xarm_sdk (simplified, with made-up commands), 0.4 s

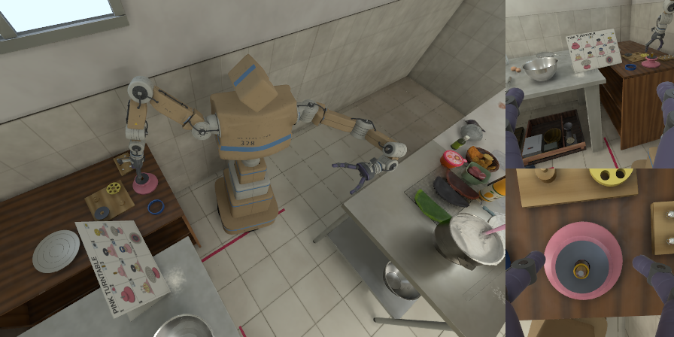R 36 -668 119, 9 -35 -93, -97 -25 0, 86, tips 0 -52 146, 0 51 147. L 435 293 368, 8 -99 -7, -100 -7 -5, 126, tips 0 75 146, 0 -74 147. Base. Camera 786 -300 1235, -48 20 -85, 27 96 7
right.set_servo_cartesian([36.3, -667.8, 119.0, 179.8, -21.2, -75.7])
right.set_gripper_position(581)
right.move_thumb(0.0, -52.0, 146.3)
right.move_index(0.0, 50.8, 146.9)
left.set_servo_cartesian([434.9, 292.7, 368.1, -145.5, -85.2, -120.2])
left.set_gripper_position(850)
left.move_thumb(0.0, 74.5, 146.0)
left.move_index(0.0, -74.1, 146.5)
base.move(0.0, 0.0, 0.0)

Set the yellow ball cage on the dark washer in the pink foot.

right.set_servo_cartesian([41.7, -761.6, 121.6, 180.2, -21.8, -89.2])
right.set_gripper_position(587)
right.move_thumb(0.0, -52.0, 146.4)
right.move_index(0.0, 51.2, 146.9)
left.set_servo_cartesian([435.1, 291.6, 368.2, -145.9, -85.1, -119.8])
base.move(0.1, 0.2, 0.0)
